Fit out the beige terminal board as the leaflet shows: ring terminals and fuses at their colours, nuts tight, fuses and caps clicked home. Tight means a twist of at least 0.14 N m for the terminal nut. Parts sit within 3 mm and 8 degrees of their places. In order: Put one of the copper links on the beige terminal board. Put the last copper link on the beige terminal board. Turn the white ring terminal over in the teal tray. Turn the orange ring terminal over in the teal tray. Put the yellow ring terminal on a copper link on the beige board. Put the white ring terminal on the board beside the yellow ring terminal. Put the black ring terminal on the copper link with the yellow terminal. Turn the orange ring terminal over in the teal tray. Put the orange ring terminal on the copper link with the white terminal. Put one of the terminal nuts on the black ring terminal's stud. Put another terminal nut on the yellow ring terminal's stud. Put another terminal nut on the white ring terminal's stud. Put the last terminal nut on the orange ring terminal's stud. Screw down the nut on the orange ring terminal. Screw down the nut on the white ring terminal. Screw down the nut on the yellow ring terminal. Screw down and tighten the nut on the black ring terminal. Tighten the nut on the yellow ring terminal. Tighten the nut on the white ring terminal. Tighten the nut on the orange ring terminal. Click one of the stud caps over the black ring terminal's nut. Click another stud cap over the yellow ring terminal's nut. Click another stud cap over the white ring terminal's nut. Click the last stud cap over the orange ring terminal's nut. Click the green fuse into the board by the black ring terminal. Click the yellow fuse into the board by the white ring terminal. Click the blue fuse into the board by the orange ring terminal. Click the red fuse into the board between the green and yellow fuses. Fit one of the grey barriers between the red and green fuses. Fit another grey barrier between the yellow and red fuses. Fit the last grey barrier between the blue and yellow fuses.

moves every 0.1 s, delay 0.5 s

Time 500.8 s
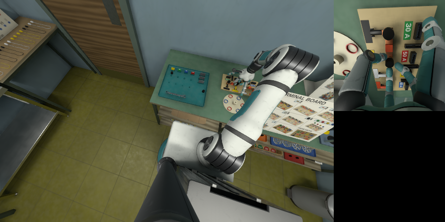C569 R647693379501600500596499529029t500478647i602467637m513518646r487518646l395466636e599573309

R468478508500504500500l498499498
R449485512500506500500l497499497
R438489515500507500500
R435491515500508500500l499500499
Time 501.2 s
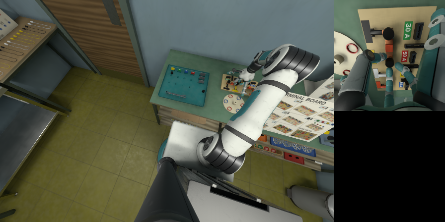C569 R647692379501600500596500529029t500477647i611464631m513518646r487518646l388464630e598572309

R435493515500508501500l499500499
R435496516500507501500
R435498516500507501500
R435500515500508501500
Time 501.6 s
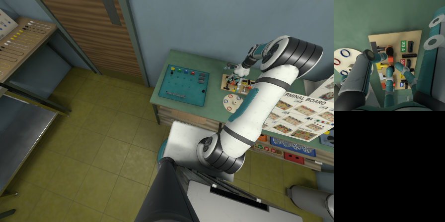C569 R631685383501600500597499522029t500477647i613464629m513518646r487518646l388463630e591565309

R435499515500508500500
R435499515500508500500
R435499516501508501500
R436499515501508501500
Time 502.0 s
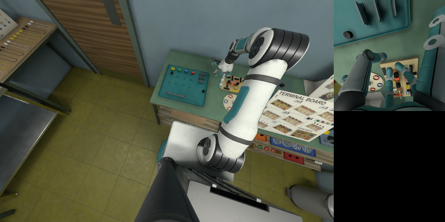C569 R603682390501600500599499511029t500477647i613464629m513518646r487518646l389464631e578560311

R436499515500507501500
R436499515500507501500
R436502516500508500500
R436504515501508500500
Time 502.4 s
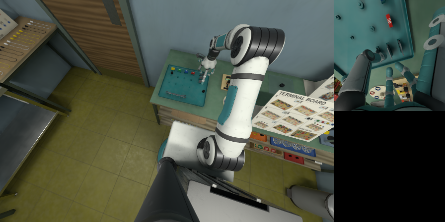C569 R574682398501600499600499499029t500477647i613464629m513518646r487518646l389464631e565561315

R437508515501507501500
R441509514500507501500
R452508511500506501500
R466505507501504501500
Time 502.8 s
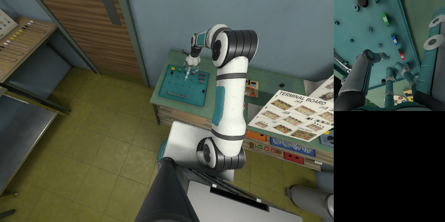C569 R546683405501600499599499487029t500477647i613464629m513518646r487518646l389464631e552565318

R483502503
hold
hold
hold
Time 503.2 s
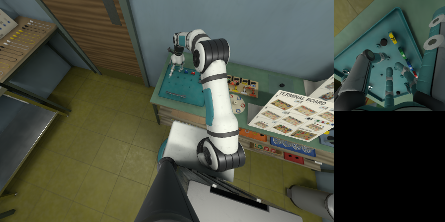C569 R520686412501600499597499476029t500477647i613464629m513518646r487518646l389464631e540575323

hold
hold
hold
R502498498
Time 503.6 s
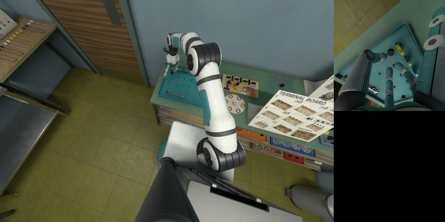C569 R513688413500600500597500474029t500477647i613464629m513518646r487518646l389464631e536580324

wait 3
R501510501
R502521502
R502527502
R501524502
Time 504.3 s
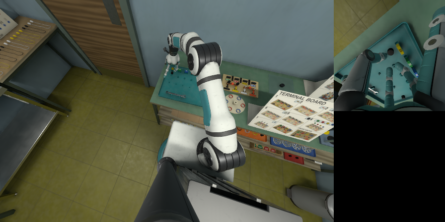C569 R514688413500600500597500474029t500477647i613464629m513518646r487518646l389464631e536579324

R501518500
R501511499
R501505498
hold
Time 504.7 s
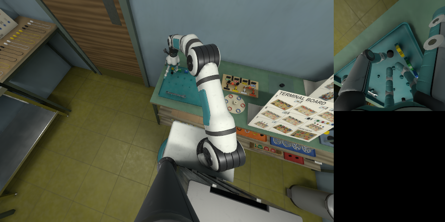C569 R514692414500600499597500474029t500477647i613464629m513518646r487518646l389464631e536583326

hold
Rt500502500m499499500r500499500
Rt500505500m497497500r502496500
Rt500505500
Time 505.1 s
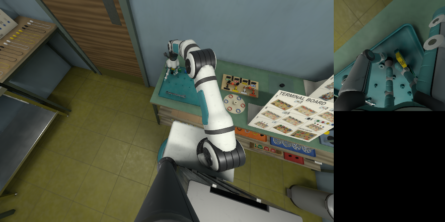C569 R514701414500600500597500474029t500477647i613464629m513518646r487518646l389464631e535588327

Rt500505500m497496500r503496500
Rt500505500m498496500r503496500
Rt500503500m497496500r503496500
Rt500502499m499498499r501498499
Rt500506496i497501503m497496497r503496497l501500500
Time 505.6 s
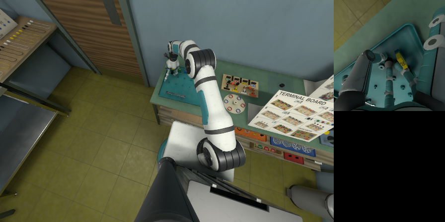C569 R514701414500600500597500474027t500479647i613464629m512517646r487517646l389464631e535589328

Rt500507495i494502505m497496496r504496496l505501504
Rt500508496m496495497r504495497l507502506
Ri494502505l505502504
Ri494502505l503501503
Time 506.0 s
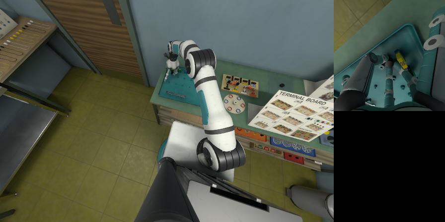C569 R514701414500600500597500474019t500483648i613464629m510514647r490514648l389464631e535588328

Ri494502505r504494497l503501502
R500497499i494502504
R500491499i495501504
R501484499
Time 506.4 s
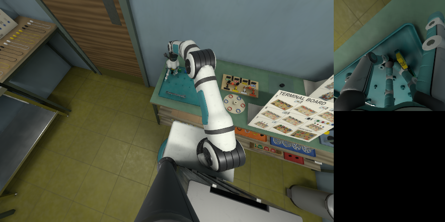C569 R514701414500600500597500474018t500484646i607466634m510514646r490514647l396466637e535589328

R501477499i496501503
R501475499i498501501l498499498
R500483499i501500499
hold
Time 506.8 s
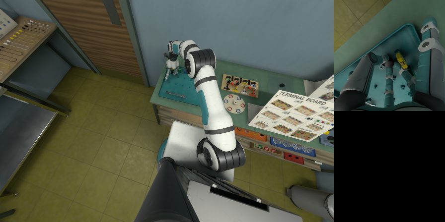C569 R514701414500600500597500474018t500484647i600468640m510514647r490514647l402468641e535588327

R501499499
hold
R503497498
R516490494
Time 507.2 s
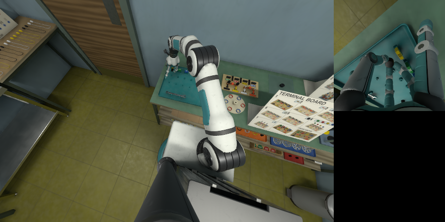C569 R514692415500600500597500474018t500484647i596469642m510514647r490514647l404469642e536583326

R531483490
R546475487
R555472485
R560473483
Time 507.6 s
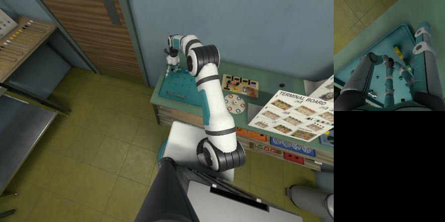C569 R514692414500600500597500474018t500484647i595469643m510514647r490514647l405469643e536583326

R562478482
R563486482500499499500
R565493482
R565497482
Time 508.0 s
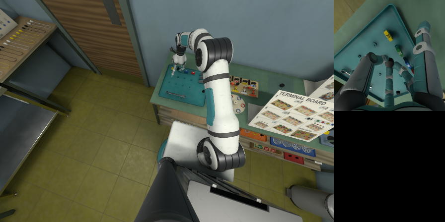C569 R529684410500600500597500474018t500484647i595469643m510514647r490514647l405469643e542574322

R565498481
R565499481
R565499481
R565499482
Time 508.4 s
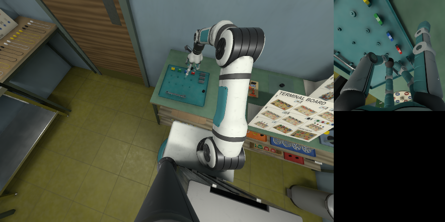C569 R556677403500600500597500475018t500484647i595469643m510514647r490514647l405469643e554561316

R565499482500499500500
R566499482
R566499482
R565500481500500499500
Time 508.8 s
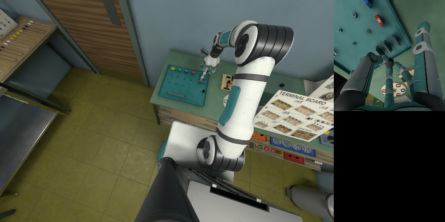C569 R584676395500600500597500475018t500484647i595469643m510514647r490514647l405469643e566557312

R564503481
R564508482
R563513482500499499500t500506497m496494497r503493497
R561518483
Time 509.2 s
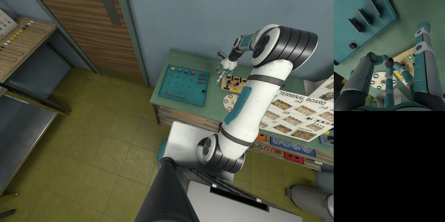C569 R612676388499600500597501476018t500484647i595469643m510514647r490514647l405469643e578558309

R557519484
R545516486
R532511490
R516505495
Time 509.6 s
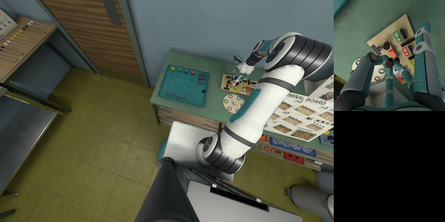C569 R643680379500600500597500476018t500484647i595469643m510514647r490514647l405469643e595565306

hold
hold
hold
hold
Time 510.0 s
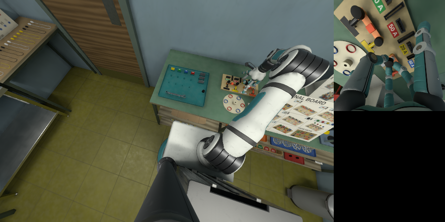C569 R661687374500600500597500477017t500483647i595469643m509514647r489513647l405469643e603573306

Rt500507497m497495497r505495496
R499499500
R498499500
hold
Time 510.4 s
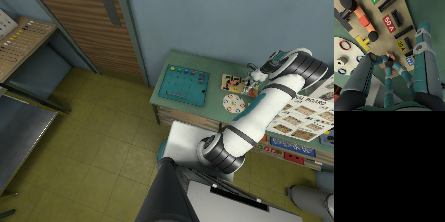C569 R664687374500600500597500477017t500483647i595469643m509513647r489513647l405469643e606575306

hold
hold
R500503499r503495497
R501506499500499501500
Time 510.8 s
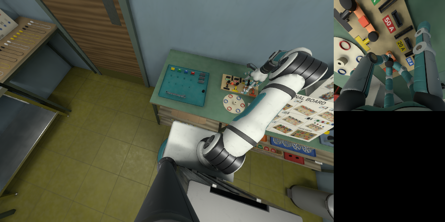C569 R664687374501600500597500477017t500483647i595469643m510513646r490513646l405469643e606575306

R501507499
R500505499
R499505499
R499504499
R500502499
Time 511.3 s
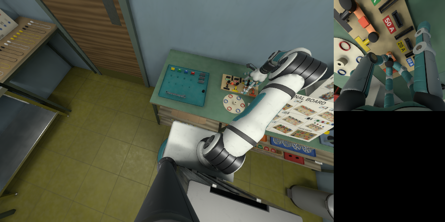C569 R664689374500600500597500477017t500483647i595469643m510513646r490513646l405469643e606575306

R500500499
hold
hold
Rt500512493i506498496m494493495r505492495l494498496
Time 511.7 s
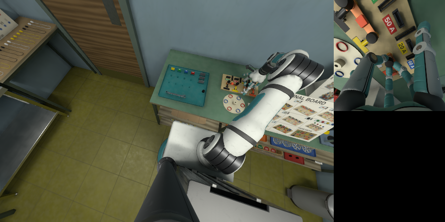C569 R664691374500600500597500478017t500483647i595469643m510513646r490513646l405469643e606577306

Rt500517490m492489493r508488493
R499502499t500517490
R499506499i503499498m492488492r508488492l497499498
R500508499
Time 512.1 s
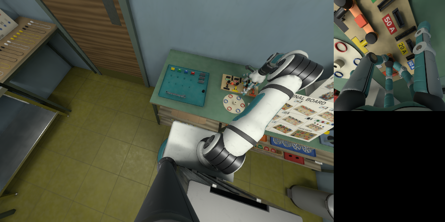C569 R664692374500600500597500478017t500483647i595469643m510513646r490513646l405469643e607578306

R500508499
R499508499
hold
hold
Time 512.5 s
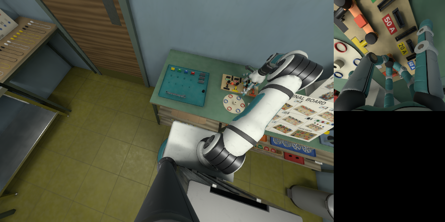C569 R664693374500600500597500478016t500484646i598468641m509513646r490513646l402468641e607578307

R499504499
R499501499
R500499498
R500498498m494489494
R500498499
hold
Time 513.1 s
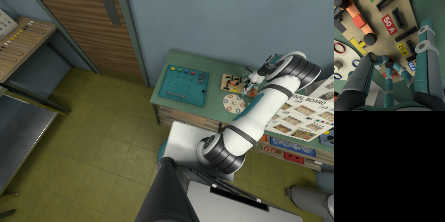C569 R664694374500600500597500478016t500484646i599468641m509513646r490513646l401468641e607579308

R500498499m493488493
hold
hold
hold
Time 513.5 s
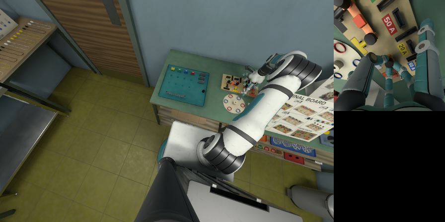C569 R664693374500600500597500478016t500484646i599468641m509513646r490513646l401468641e607579307

Rt500509496m496494497r504494497
Rt500501500i501500500m500499500r500499500l499500500
Rt500499500m500501500r500501500
Rm500501499r500501499
Rt500500499m501501499r500501499
Rt500500499i499500501r499501500l501500501
R499499499t500495499i500500501m503504500r497504500l500500501
Rt500495499i507498495l493498495
hold
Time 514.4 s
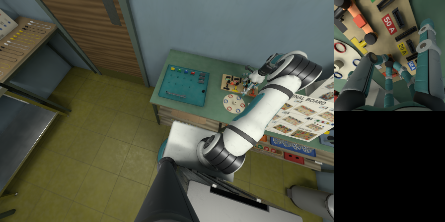C569 R664693374500600500597500478019t500482648i599468641m510514647r489514647l401468641e607579307

Rt500499500i511496491l489497491
Rr500501501
Ri506497494l493498494
Ri504499496l496499497
Ri503499497l496499496
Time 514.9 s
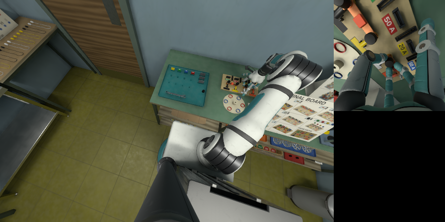C569 R664693374500600500597500478027t500478646i600468640m512517646r487517646l400467640e607579307

Rl498499498
R498493499500499500500l498499498
R496482499500498500500i503499497
R483476498500490500500i503499497
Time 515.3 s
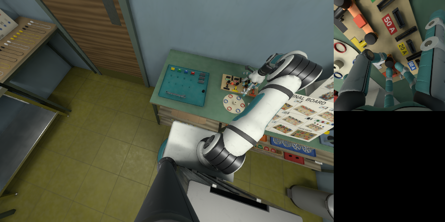C569 R664693374500600500597500478030t500477646i610464632m513518646r486519647l391465633e607579307

R463479496500478500500
R447485495500470500500
R440490494500466500500
R439494494500464500500
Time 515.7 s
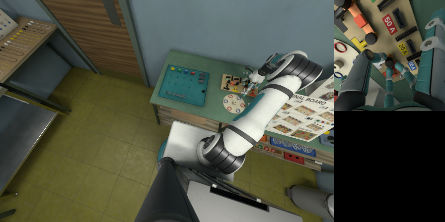C569 R664692374500600500598500478030t500477646i611464631m513518646r486519647l387464629e606578306

R439497494500463500500
R439498494500463501500
R438499494499464501500
R438500493499464501500
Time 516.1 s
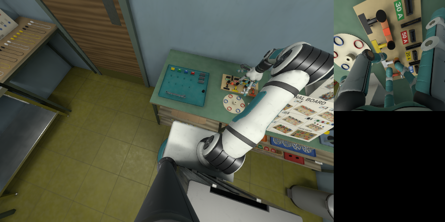C569 R650684373500600500600500506030t500477646i611464631m513518646r486519647l387463629e598565304

R439501493500463501500
R441503494500464501500
R442508494500466500500
R450511495500471500500
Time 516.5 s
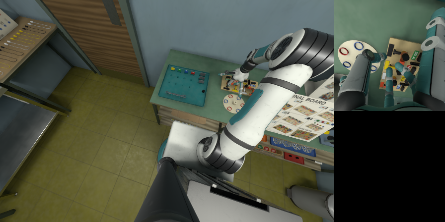C569 R624682371500600501582499558030t500477646i611464631m513518646r486519647l387463629e586554302

R463510496500478501500
R479506497500486501500
R492502498500494501500
hold
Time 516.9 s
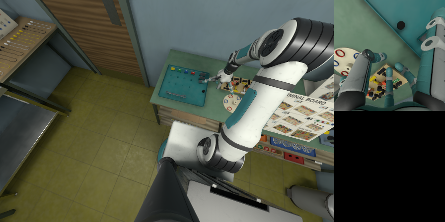C569 R597683368500600500540500592030t500477646i611464631m513518646r486519647l387463629e574548301

R501499499
hold
hold
hold
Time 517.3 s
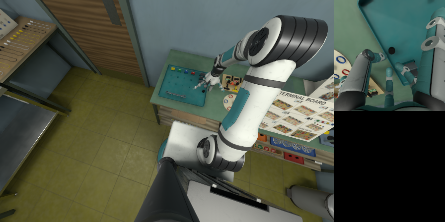C569 R581688367500600500506500600030t500477646i611464631m513518646r486519647l387463629e567548302

R502499499
hold
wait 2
R498510499
R496521499
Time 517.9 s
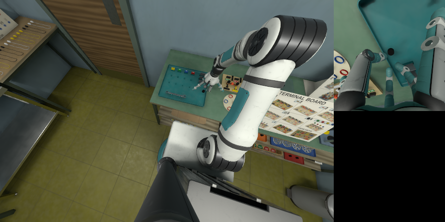C569 R580688367500600500505500600030t500477646i611464631m513518646r486519647l387463629e567548302

R496526499
R497525499
R498519499
R499512499
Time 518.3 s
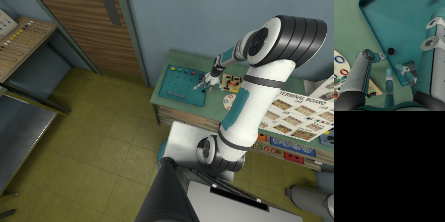C569 R580688367500600500505500600030t500477646i611464631m513518646r486519647l387463629e567548302

R500505499
hold
hold
Rt500501500i501499499m500499500r501498500
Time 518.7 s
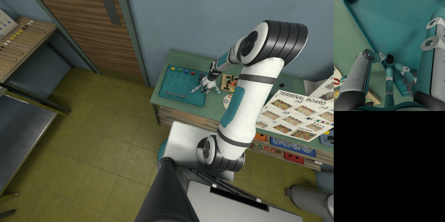C569 R579699367500600499505501600030t500477646i611464631m513518646r486519647l387463629e567553308

Rt500504500m498496500r503496500
Rr503496500
Rt500504500i501500499m497496500r503496500
Rt500504500m497496500r503496500
Rt500504500r503496500
Rt500501500m499500500r501499499
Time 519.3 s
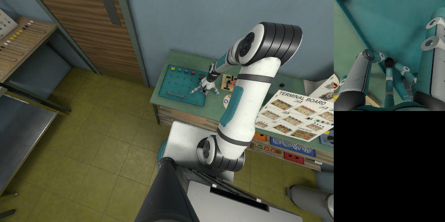C569 R578701367500600500505500600029t500477646i611464631m513518646r487518647l387463629e567555310

Rt500503498i501500499m498498498r503497497l501500501
Rt500507496i498501502m496495497r504494496l504501504
Ri494502505l506502505
Ri493502506l507502506
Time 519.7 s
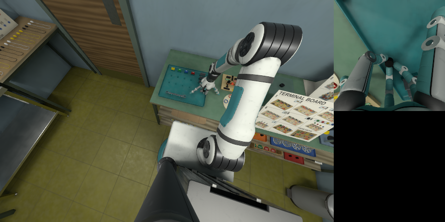C569 R578701367500600500505500600020t500481647i612463630m511514647r490514647l387463629e567555310

Ri493502505l506502505
Ri494502504l506502505
Ri496502503l506502505
Ri494502504l505502504
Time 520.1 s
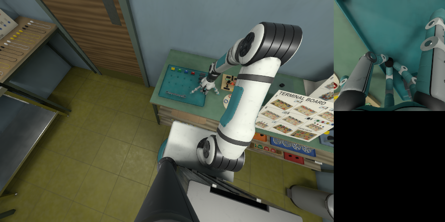C569 R578701367500600500505500600018t500482646i610464632m510514646r490514647l388464630e567555310

R501498499
R501492499
R501484499
R500477498i498501501
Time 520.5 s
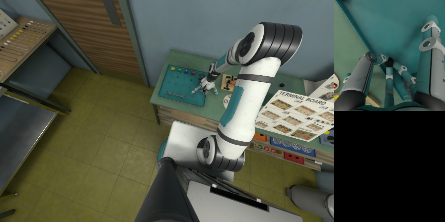C569 R578701367500600500505500600018t500482646i601467639m510513647r490513647l396466637e567555310

R500476498
R500484499
R501494499i498500501
hold
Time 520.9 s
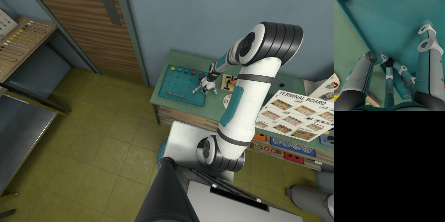C569 R578700367500600500505500600018t500482646i596469642m510513647r490513647l400468640e567554309

R501499499
R503498499
R515492499
R530486500
